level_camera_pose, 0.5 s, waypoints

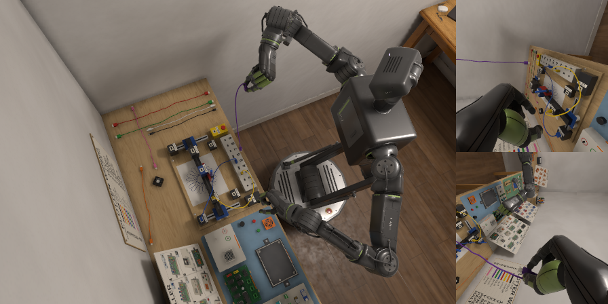R 95 874 598, -70 64 -32, 41 -1 -91, 1, tips 15 36 125, 16 58 126, 7 45 65, -10 42 58, -21 41 53. L 162 1180 269, -65 75 -11, 17 0 -99, 12, tips 15 -28 125, 15 -66 126, 7 -43 74, -10 -40 66, -21 -39 60. Base. Camera 1424, 3 92 38, 100 -3 0
R524719399430564468541499409001t500500500i500500500m500500500r500500500l500500500 L541795317435575489517500401012t500500500i500500500m500500500r500500500l500500500 B500500500

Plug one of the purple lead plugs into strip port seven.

R525718400430564468541499409000t501507498i501492498l500500499 L541795318434575489517500401012m499500499r500499499l499500499
